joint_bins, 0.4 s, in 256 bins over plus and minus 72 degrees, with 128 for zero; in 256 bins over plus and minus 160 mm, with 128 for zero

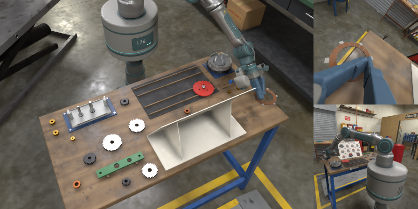R joints -25 72 62 -89 17 -89, 846 297 18, 74 1 -68, 19 -97 18, 0. Torso joints 274. Base. Camera 1384 -624 1084, -55 32 -77, 52 86 -1

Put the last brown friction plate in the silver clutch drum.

128 127 128 131 128 125 1 128 128 128 128
